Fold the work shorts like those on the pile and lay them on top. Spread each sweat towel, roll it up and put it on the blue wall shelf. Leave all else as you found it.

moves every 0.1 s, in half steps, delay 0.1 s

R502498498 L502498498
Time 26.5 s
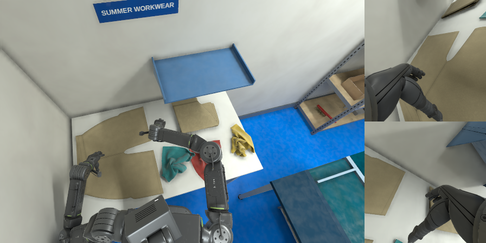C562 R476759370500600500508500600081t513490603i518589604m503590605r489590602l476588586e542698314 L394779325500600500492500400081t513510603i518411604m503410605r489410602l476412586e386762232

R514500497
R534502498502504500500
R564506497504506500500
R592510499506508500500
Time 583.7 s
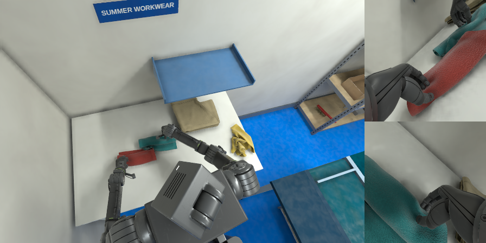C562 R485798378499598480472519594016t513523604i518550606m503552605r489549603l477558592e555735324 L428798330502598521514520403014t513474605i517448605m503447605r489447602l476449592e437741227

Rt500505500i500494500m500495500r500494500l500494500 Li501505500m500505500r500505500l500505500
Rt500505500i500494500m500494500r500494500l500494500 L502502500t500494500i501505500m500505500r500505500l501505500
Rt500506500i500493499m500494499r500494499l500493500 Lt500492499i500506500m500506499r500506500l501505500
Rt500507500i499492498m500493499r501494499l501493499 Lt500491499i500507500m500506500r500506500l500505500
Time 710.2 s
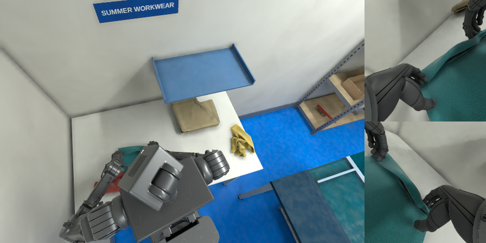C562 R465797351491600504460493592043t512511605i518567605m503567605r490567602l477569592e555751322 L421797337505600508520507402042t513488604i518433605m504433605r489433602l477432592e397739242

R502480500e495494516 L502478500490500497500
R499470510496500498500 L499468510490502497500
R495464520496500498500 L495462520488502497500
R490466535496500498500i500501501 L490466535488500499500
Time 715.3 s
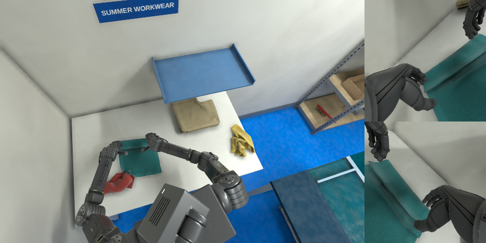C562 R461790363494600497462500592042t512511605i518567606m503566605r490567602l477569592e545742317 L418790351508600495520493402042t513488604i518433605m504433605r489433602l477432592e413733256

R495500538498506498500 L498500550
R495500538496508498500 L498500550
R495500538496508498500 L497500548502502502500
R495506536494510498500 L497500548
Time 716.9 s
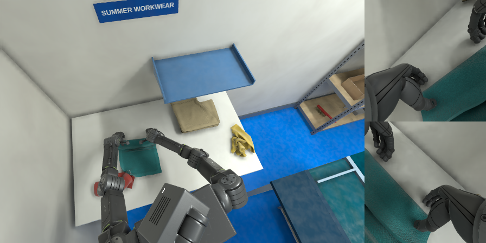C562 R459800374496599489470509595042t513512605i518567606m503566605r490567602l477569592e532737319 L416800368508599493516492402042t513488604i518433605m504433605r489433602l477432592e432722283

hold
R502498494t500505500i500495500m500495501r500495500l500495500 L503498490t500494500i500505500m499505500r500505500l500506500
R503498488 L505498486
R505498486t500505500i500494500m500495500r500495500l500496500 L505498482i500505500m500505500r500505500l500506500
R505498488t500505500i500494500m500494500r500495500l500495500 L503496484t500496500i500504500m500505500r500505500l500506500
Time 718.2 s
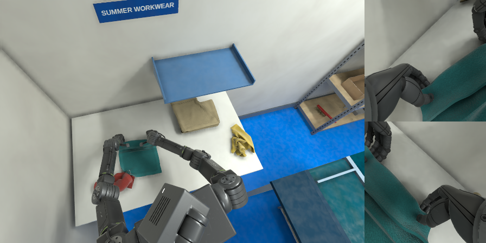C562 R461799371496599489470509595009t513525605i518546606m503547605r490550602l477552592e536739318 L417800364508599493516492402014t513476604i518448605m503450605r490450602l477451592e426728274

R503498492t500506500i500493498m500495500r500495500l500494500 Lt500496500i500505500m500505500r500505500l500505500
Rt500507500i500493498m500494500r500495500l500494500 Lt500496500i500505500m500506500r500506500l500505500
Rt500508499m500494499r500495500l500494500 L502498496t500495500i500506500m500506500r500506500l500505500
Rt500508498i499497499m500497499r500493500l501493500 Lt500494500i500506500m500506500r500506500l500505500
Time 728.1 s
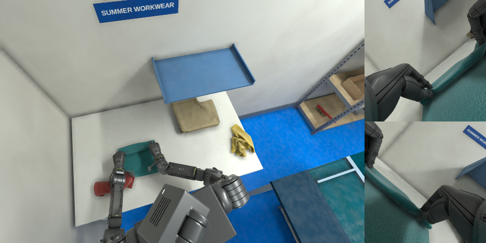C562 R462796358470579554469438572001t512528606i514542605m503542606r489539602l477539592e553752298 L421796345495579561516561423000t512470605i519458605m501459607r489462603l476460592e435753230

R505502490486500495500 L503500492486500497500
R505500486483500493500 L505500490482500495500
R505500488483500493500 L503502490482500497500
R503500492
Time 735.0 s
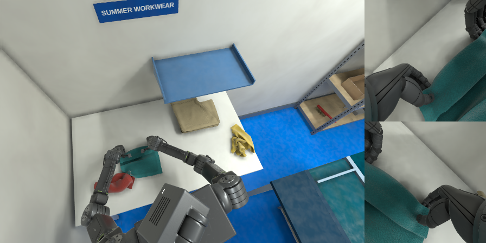C562 R463799359499599485463514592013t513524605i518550606m503549606r490548603l477555592e541744313 L421799345510599489525487404015t513478605i518451606m503449605r489451603l477448592e416737253

Rt500507499i500493499m500493499r500494499l500494500 Lt499494500i500508499m500506500r500506499l500505500
R502500496t500508499i500493499m500493499r500494499l500494500 Lt500493500i500509498m500506500r500506500l500505500
Rt500503499m500493499r500494500l500494500 Lt500496499i500509497m500506499r500505500l500506500
Ri500493498m501493498r500496500l500494500 Li499504499m500507499r500504500l500506500
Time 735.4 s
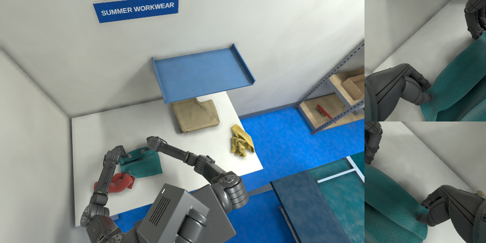C562 R463799358499599485463514592009t513524606i518547606m503545607r490542602l477548592e541744312 L421799344510599489525487404010t512477606i519455606m503455606r489458603l477454592e416737253

Ri500493498l500494499 Lm500506499l500505500
Rl500495499 Lt501489498i499504499m500501499
Ri499494499 Lt502482496i499509497m501502498
Rt500508498i499498499m500497498 Lt503476493i499512495m501504497
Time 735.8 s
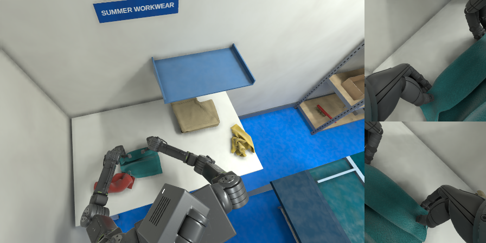C562 R463799358499599485463514592009t513521605i519543606m503542606r490539602l476541591e541744312 L421799344510599489525486404007t512477605i518456606m503458606r489461602l476460592e416737253

Rt501516496i498494497m500495497 Lt503477492i498512495
Rt502523493i499491496m500493496 Lt503478492m500506497
Rt502525492i499491496m501492496
Ri499491496
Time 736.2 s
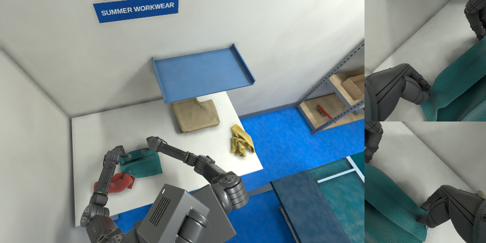C562 R463799358499599485463514592006t512522605i518541605m502542606r490539602l476540591e541744312 L421799344510599489525486404003t511473605i515458605m503457606r489461602l476460592e416737253

Rt502525492
R502498500
R502494500502500500500m500491496 L502494500
R502488500504498502500 L500488504502502502500
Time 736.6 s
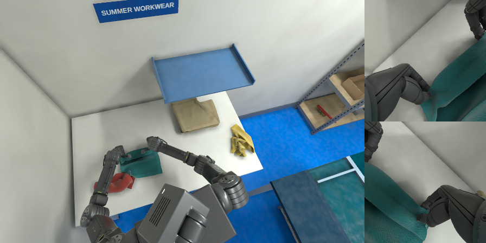C562 R463799358499599485463514592005t512525605i518543606m504542607r490539602l476540591e541744312 L421799344510599489525486404003t511473605i514458605m503457605r489461602l476460592e416737253

R502478498506498502500 L499478508506504502500
R500468496506496504500i499488495e515496509 L497470510508506501500e486488501
R502462496508496503500 L499462508510506501500
R502458496510496505500i498488495 L500458504510508503500
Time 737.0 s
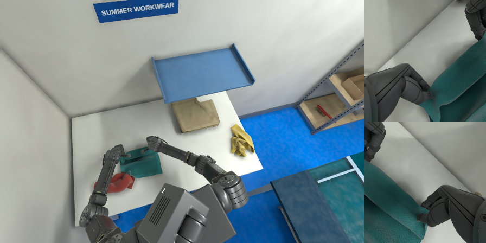C562 R463795358498599488462510592005t512525605i520543606m502542607r490539602l476540591e544744313 L421795345509599491523490403003t511473605i514458605m503457605r489461602l476460592e414735252

R502458494512496505500 L500456498512506503500
R503460492515498507500 L502456494512504503500
R505466486517500507500 L503458488516500503500
R508474477521500509500 L507462483518500503500
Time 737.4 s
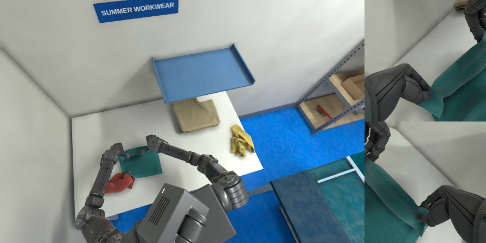C562 R463788358495600495460502592005t512525605i519543606m502542607r490539602l476540591e547745313 L420788346507600498520497402002t511472605i514457605m503457606r489461602l476460592e411735248

R510486471525500510500 L508476475522500504500
R514498465527500512500 L510490469527500506500
R513506461527500512500 L511502463529500506500
R513510459525500512500 L513508459530500506500
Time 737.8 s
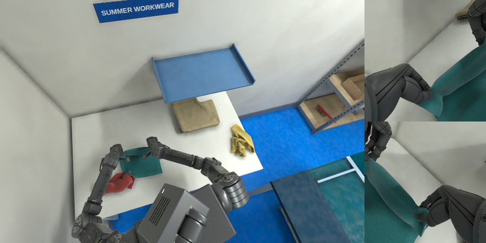C562 R464786354489599509461487591004t512526605i519544606m502542607r490539602l476540591e553748308 L421785342504599511520510402002t511472605i514457605m503457606r489461602l476460592e410737239

R513510459525500512500 L513510457530500506500
R515510459527500512500 L515514457530500506500
R515510457529500512500 L515516457530500506500
R515510457529500512500 L515518457530500506500
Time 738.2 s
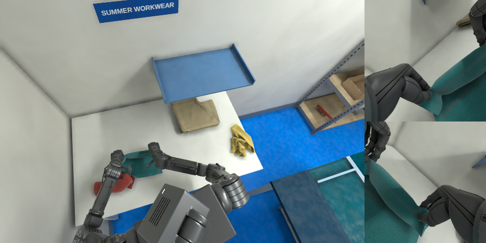C562 R466788347482596523462471588004t512526605i519544606m501543608r490539602l476540591e558751301 L423787336501596528519527406002t511472604i514457605m503457606r489461602l476460592e414741227

R513512459527500512500e523512464 L513520459529500506500
R513516461525500510500 L513522461527500506500
R512522465521498509500 L511526463525500506500
R512524467519498509500 L512528465522500504500
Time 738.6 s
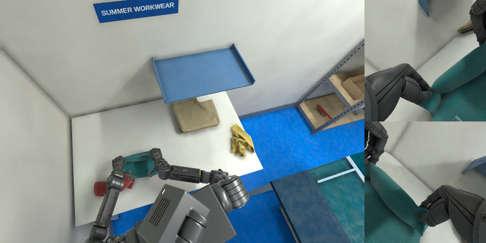C562 R468790341477590538464456582004t512527605i519544606m501543608r490539602l476540591e562753295 L425790330498590543518543411002t511471604i514457606m503456606r489461602l476460592e422746216

R508524473517498507500 L510526471518500505500
R508522477512500505500 L508522477514500503500
L505516486
R503508492504500502500 L503508492
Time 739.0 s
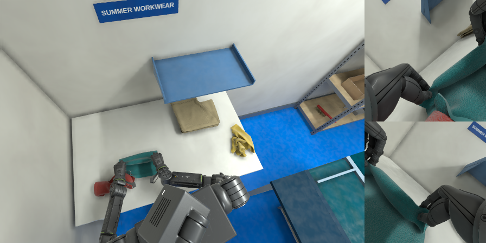C562 R469794337473585545465448578004t512527604i519544606m501543608r490539603l476540591e563754291 L427794326497585552517552416002t511471604i514456606m503456606r489461602l476460592e430750211

R502502498502500502500
L502500498
hold
hold
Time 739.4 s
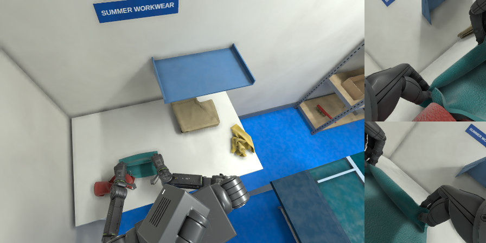C562 R469794337472584546466447577004t512527604i519544606m501543608r490539603l476540591e563754291 L427795325497585553517553417002t511471604i514456606m503456606r489461603l476460592e431750211

hold
hold
R502500500
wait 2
R504502496492500497500 L502502496492500499500
R505506492483500493500t502516495i498491497m502494496r499503500l499503501 L503504492484500497500t503485495i503509497m501503498r500497500l499497500
R505506492477500490500t501505498i499503499m501506498r499510500l498509501 L503506490476500496500t502497499i503498500m501494499r500490500l499488501
R503504492475500490500t501495500i498511499m501513499r499517500l500517501 L503504492473500494500t501507500i502486500m501487499r500483500l500483500
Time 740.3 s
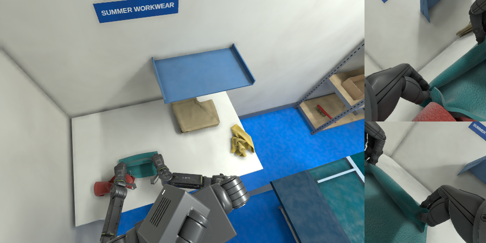C562 R469795336475588540464454581006t512527604i519546607m502546607r489543602l475544592e563754291 L427795324498588547518546413004t513471604i517455606m503454606r489458602l475456592e427748212

R504502494475500490500t501492500i499514499m501514498r499517501 L501502492471500494500t500509500i501485499m500486499r500482501l501483500
R504502494473500488500t501491500i499513498m502511498r501511500l501510499 L501502492471500494500t500511500i501486498r501489500l501490499
R504502494473500488500t500495500i500506499m501505499l501506499 L501500492472500496500t500505500i501495499m500496500l501495499e448472528
R504500494473500488500t500499500i500501500m500501500 L504500494471500494500i500499500r500499499
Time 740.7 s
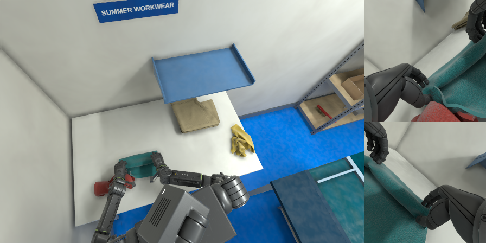C562 R470796335481595526462469587028t513519604i518560605m504560605r489559603l476559592e562754292 L427796323501595532519531407028t513481604i518440605m503441605r490441603l476440592e418744215

R502498496475500490500l501502500 L502500496471500494500
R502498498475500490500e486492525 L502498498471500494500
R500498500475500490500 L502498500471502494500
R500496502475500490500 L502496502474502496500t500499500r500502500l500501500
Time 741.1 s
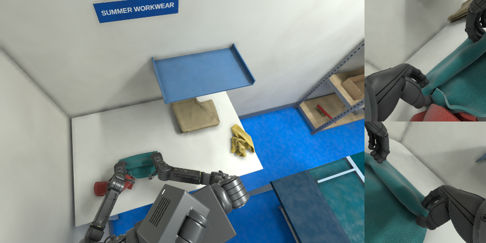C562 R470796334487598512461484590027t513519604i518559605m503559605r489559603l477561592e561753296 L427797322504599516520515403027t513481604i518441605m503441605r489441602l477439591e412740221

R500490502481500491500 L500488502480500497500t500494499i500502500m500501500r500505500l500505500
R500478502 L500476502488500497500t501489498i500505499m500503499
R500462502 L500460504492500499500t501488497i500506499m500503499
R500450502 L500448504494500498500t500505501i500498500m500499500r500496500l500496500
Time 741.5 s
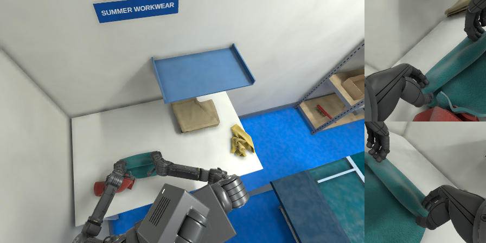C562 R470794334491600504460493591027t513520604i518559605m503559605r489559603l477561592e559752298 L427794322506600507520506402015t514471602i518445604m503443604r489445602l477444591e410738224

R498442502502496502500 L498440502t499509502i500496501m500498501
R496440500504490504500 L494440498500502500500
R490440499506486506500 L488440495
R484442495509484507500 L481444491504502502500
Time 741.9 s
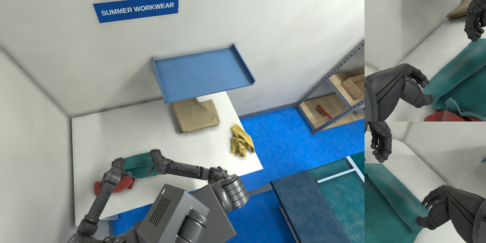C562 R469784335489599505456491589027t513520604i518559605m503559605r489559603l477561592e559751300 L426784322506600506519505402026t513480604i518441605m503441605r489441602l477439591e406735225

R481452493506484506500 L479452489504502502500
R483464493504488506500 L481464489
R490478495 L489478493502502500500
R496488496502496502500
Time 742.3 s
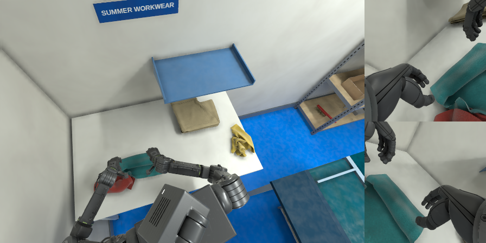C562 R466778334486599507450486586027t513520604i518559605m503559605r489559603l477561592e559750302 L423778321505600508518507402026t513480604i518441605m503441605r489441602l477439591e403731222

hold
hold
hold
R504504504496504498500 L504502506498500500500
R507512510492508497500 L507508512496498498500
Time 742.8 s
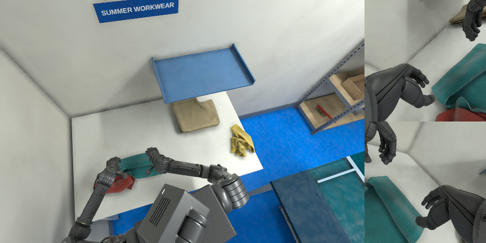C562 R466777334486599508450486585027t513520604i518559605m503559605r489559603l477561592e559750302 L422777321506600508518507402026t513480604i518441605m503441605r489441602l477439591e403731222

R509522515487512493500e487498509 L512516523492496499500
R511530519483516491500 L514524529488496497500
R512534521479520489500 L516530531484496497500
R507534520477522488500e465504490 L516534531484496497500
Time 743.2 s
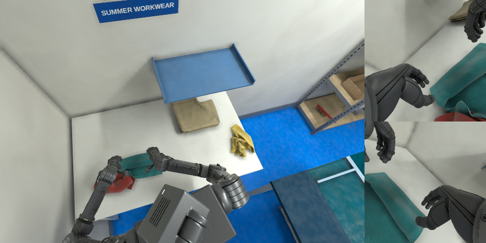C562 R467781336490599501455495589027t513520604i518559605m503559605r489559603l477561592e556750303 L424780325507600503520502402026t513480604i518441605m503441605r489441602l477439591e405734229

R503536516477522488500e439522434 L512538525482494497500
R505540510479518487500e422530397 L509542519482494497500
R506546504479514489500e434522413 L505544512482496497500
R506548500481508491500e455508453 L504546506482498495500
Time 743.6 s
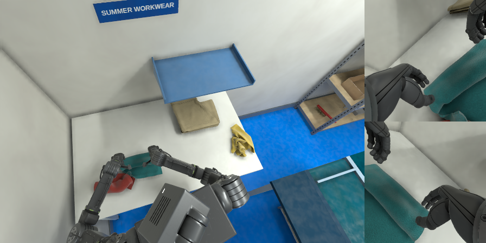C562 R467787339496599489466509594027t513520604i518559605m503559605r489559603l477561592e546754292 L426787329509599493523491403026t513480604i518441605m503441605r489441602l477439591e409736237

R504548502483504493500e473500486 L502546504482500495500
R504546502486500495500 L502546504484500497500
R502538502 L502540502488500499500
R502528500496500498500 L502530500
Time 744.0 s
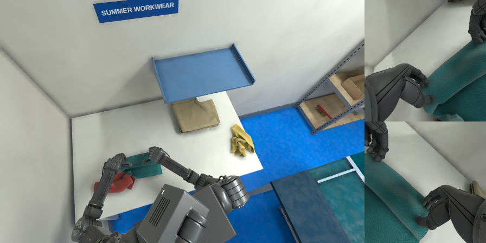C562 R468795339500598479469520593027t513520604i518559605m503559605r489559603l477561592e542754290 L426795329511598482523480405026t513480604i518441605m503441605r489441602l477439591e411737241

R502516498 L502518498
hold
hold
hold
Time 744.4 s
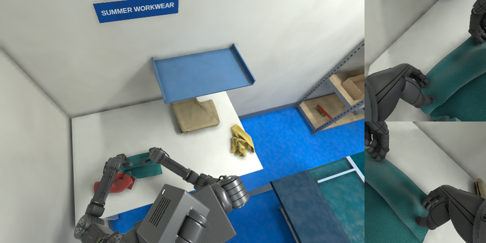C562 R468798339500598478469521593027t513520604i518559605m503559605r489559602l477561592e542754290 L426798329511598481523479405026t513480604i518441605m503442605r489441602l477439591e412738242

hold
R504500496t500504500i500496500m500495500r500494500l500495500 L504500494t500494500i500504500m500504501r500504500l500505500
R505498490 L503500490
R505498488t500504500i500496500m500495500r500494500l500495500 L505500486i500505500m500504500r500504500l500505500
R505496488t499504500i500496500m500495500r500494500l500495500 L503498486t500495500i500505500m500505500r500504500l500505500
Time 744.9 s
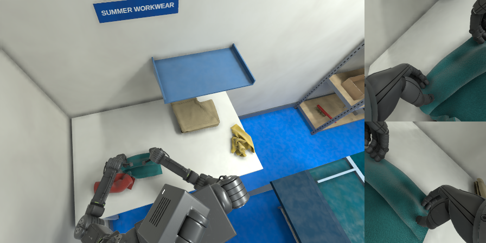C562 R468798338500598478469521593021t513522604i518556605m503555605r489554603l477557592e543754289 L426798329511598481523479405019t513477605i518444605m504445605r489445602l476444591e412738241

R505496490t499504500i500496500m500495500r500494500l500495500 L503498488t500494500i500505500m500505500r500504500l500505500
R505498492t500504500i500495500m500495500r500494499l500495500 L503498490t500493500i500506500m500505500r500505500l501505500
Rt500505500i500495500m500494500r500494499l500495500 Lt500492499i500506499m500506499r500504500l501505500
Rt500506500i500495500m500494499r500494500l500495500 Lt500491499i500507499m500506499r500505500l500505500
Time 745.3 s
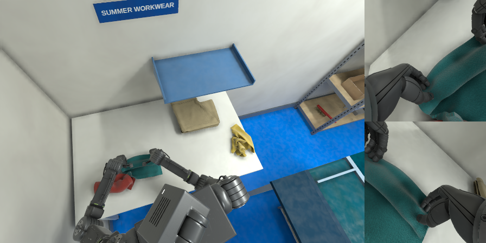C562 R469797337500598478469521593014t513525605i518551605m503551606r489547602l477550592e543754288 L426797327511598481523479405012t513474606i518449606m503449606r489450602l477450592e411738240

R502498498t500506500i500494500m500493499r500495500l500494500 Lt500491499i500507500m500506500r500505500l500505500
Rt500507499i500494500m500493499r500495500l500494500 Lt500492499m500505500r500505500l500505500
Rt500508499i500493499m501493499r500495500l501494500 Lt500497499i500507499m500506500r500505500l500505500
Rt499506499i500492498m501493499 Li500508498m500507499r500505500l500505500
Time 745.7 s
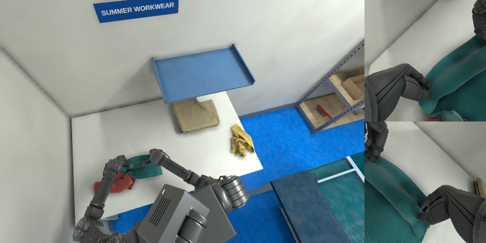C562 R469797336500598478469521593006t513528606i518547606m503545606r489541602l476543592e543754288 L426797327511597481523479405004t512470606i518455606m503453606r489456602l477456592e411738240

Rt499504499i500492498m501493499 Lm500508499r500505500
Lt501489497m500503498r500504500
Rt500512497i499496498m500496497l500499500 Lt502480495i499506498m501504497
Rt500520494i498493497m500495496 Lt502473491i498508496m501505496
